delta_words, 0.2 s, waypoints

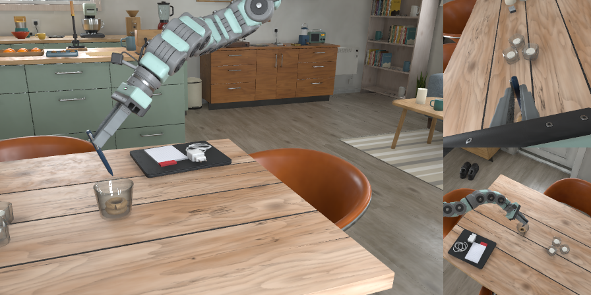R -277 285 860, -58 72 -38, -49 6 87, 13. Base. Camera 471, 0 33 94, 100 -1 0

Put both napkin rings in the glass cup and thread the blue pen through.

R right 1 up 5 near 19 tipaway 1 ccw 4 tipleft 4 close 3 B500500500
